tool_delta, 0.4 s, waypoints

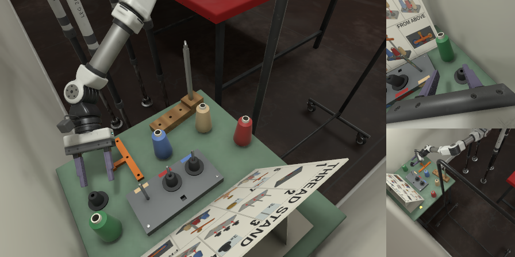R -276 517 256, 18 55 -82, -97 -2 -23, 56. Base. Camera 1379, -5 79 62, 100 7 0

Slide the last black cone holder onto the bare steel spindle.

R477526510494508506500 B500500500
